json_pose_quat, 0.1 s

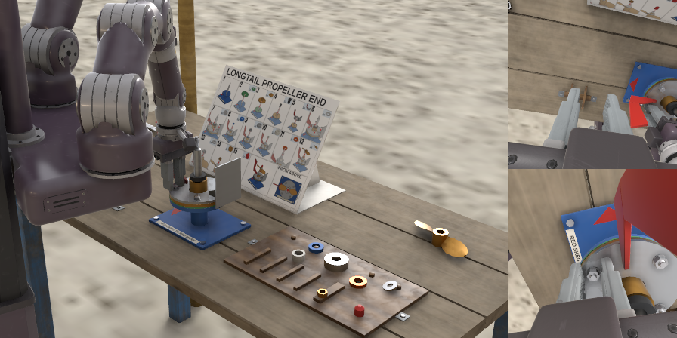R 328 185 105, 0 0 -100, 97 24 0, 23. L 401 414 307, 0 0 -100, 26 -96 0, 30. Base. Camera -368 -1420 945, 45 79 -42, 87 -50 0
{"right": {"position": [0.328, 0.185, 0.105], "rotation": [0.000, 0.617, 0.787, 0.002], "gripper": 0.023}, "left": {"position": [0.401, 0.414, 0.307], "rotation": [0.000, -0.991, -0.132, -0.001], "gripper": 0.030}, "base": [0.000, 0.000, 0.000]}

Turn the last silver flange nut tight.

{"right": {"position": [0.326, 0.184, 0.105], "rotation": [-0.002, 0.412, 0.911, 0.005], "gripper": 0.026}}
